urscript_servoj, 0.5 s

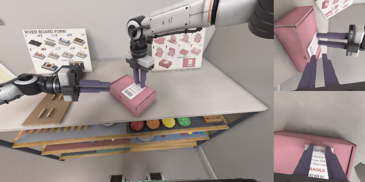R joints 121 3 -126 71 -52 73 99, 527 -37 88, 4 -5 -100, -72 -69 0, 32. L joints 85 72 -96 110 -19 38 13, 461 118 133, 21 -94 -28, 21 -24 95, 16. Torso joints 309. Base. Camera 151 -4 419, 70 -3 -72, -4 -100 0
servoj([2.1086, 0.0524, -2.2042, 1.2420, -0.9022, 1.2819, 1.7238]) # right
rq_move(192) # right
servoj([1.4751, 1.2551, -1.6776, 1.9245, -0.3377, 0.6585, 0.2319]) # left
rq_move(223) # left
set_torso([0.309])
set_base([0.000, 0.000, 0.0000])

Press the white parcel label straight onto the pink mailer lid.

servoj([2.1275, 0.0428, -2.1934, 1.2736, -0.9000, 1.2765, 1.7608]) # right
servoj([1.4762, 1.2570, -1.6775, 1.9269, -0.3382, 0.6582, 0.2323]) # left
set_base([0.000, 0.000, -0.0002])
